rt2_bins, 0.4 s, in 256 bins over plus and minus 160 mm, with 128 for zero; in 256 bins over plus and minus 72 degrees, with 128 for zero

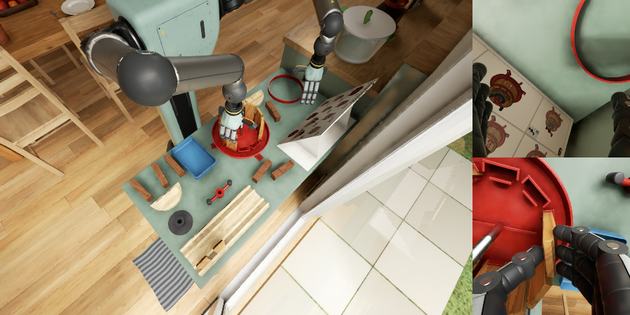R 379 -31 170, 2 -6 -100, 31 -95 6, 10, tips 0 -16 145, 23 11 147, 0 11 147, -23 11 147. L 425 422 135, 0 1 -100, -67 74 0, 126, tips 0 76 145, 23 -74 147, 0 -74 147, -23 -74 147. Base. Camera 722 -365 912, -31 33 -89, 70 71 2

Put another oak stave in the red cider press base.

0 134 121 153 128 128 122 206 128 121 128 128 136 128 128 135 128 128 135 128 128 128 128 128 128 128 0 128 128 128 128 128 128 128 128 128 128 128 128 128 128 128
